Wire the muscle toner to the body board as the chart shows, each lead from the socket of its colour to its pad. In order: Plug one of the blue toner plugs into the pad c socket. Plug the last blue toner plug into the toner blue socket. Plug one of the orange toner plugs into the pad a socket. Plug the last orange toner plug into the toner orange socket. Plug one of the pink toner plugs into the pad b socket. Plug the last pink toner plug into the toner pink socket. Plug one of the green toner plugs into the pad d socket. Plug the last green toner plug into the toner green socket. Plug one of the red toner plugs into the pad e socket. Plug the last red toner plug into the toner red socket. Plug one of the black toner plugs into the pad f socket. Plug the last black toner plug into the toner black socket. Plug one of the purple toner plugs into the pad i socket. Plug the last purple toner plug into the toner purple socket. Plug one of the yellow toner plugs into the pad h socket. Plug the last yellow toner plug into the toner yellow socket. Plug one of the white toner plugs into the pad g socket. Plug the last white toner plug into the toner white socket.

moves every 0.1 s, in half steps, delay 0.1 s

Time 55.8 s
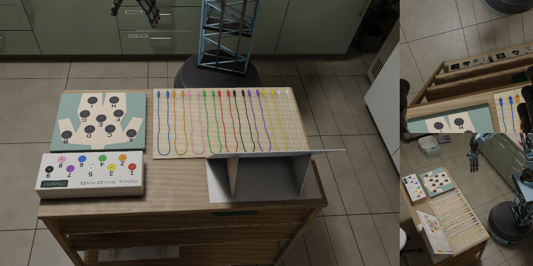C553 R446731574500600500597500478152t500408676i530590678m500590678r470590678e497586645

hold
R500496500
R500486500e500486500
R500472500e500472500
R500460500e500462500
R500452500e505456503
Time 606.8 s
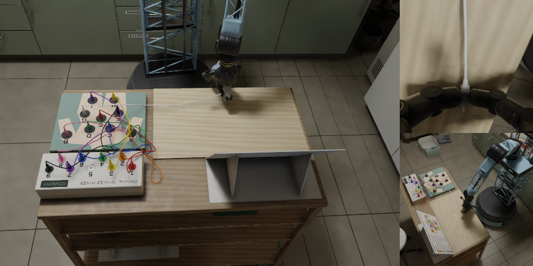C553 R543786517500600500473500596005t500483658i530604672m500511660r470608670e545612566

Ri500496502
hold
R494498501500496500500
R488494504500492500500
R479490506500486500500
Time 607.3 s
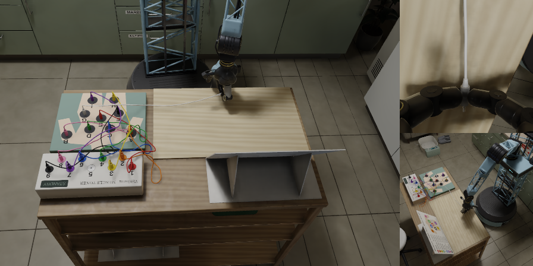C553 R542786517500600500471500596005t500483658i530601673m500511660r470611668e543612566

R471486507500480500500
R461482510500474500500
R452478514500468500500
R447476513500464500500
R446476515502464500500
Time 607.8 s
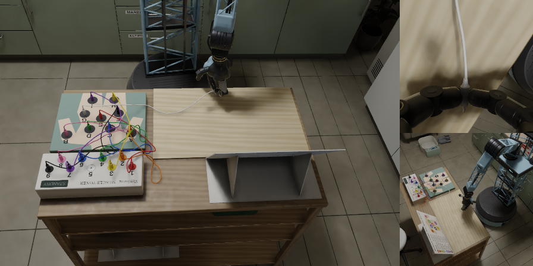C553 R532781520500600499449501586005t500483658i530601673m500511660r470611668e532604564

R446476515502464500500
R444478515500462500500
R442482518500462500500
R439488522502464500500
R433496527502464500500
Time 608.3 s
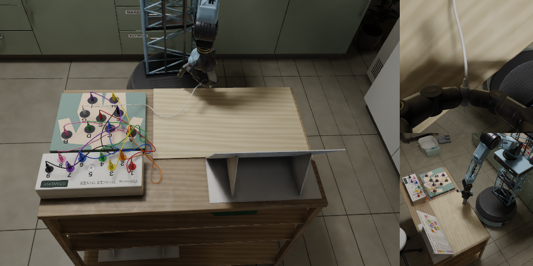C553 R516776525500600499422501562005t500483658i530601673m500511660r470611668e515597563

R428504530500464500500
R423512535500464500500
R419516538502464500500
R417520538500464500500
R419522540500464500500
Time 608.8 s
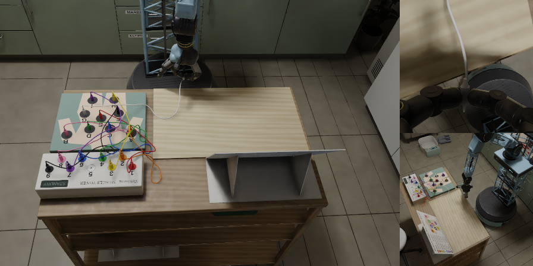C553 R496778534500600500405500531005t500483658i530601673m500511660r470611668e494596559

R421522539500466500500
R425522537498468500500
R434526533492472499500
R447530525486478500500e445526487
R464536518480484499500e464536479
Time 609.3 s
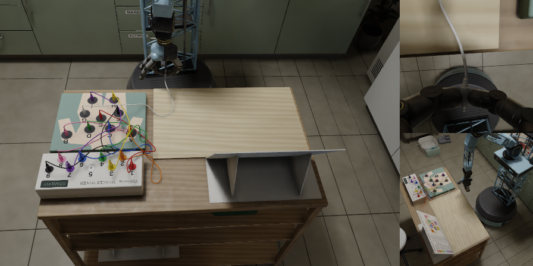C553 R476785544501600496400501501005t500483658i530601673m500511660r470611668e474601555

R478542512474490500500e471548472
R489544506467496499500e476564465
R496548503463500498500e477580459
R500550500461500496500e477598457
R500552498461502498500e475612458
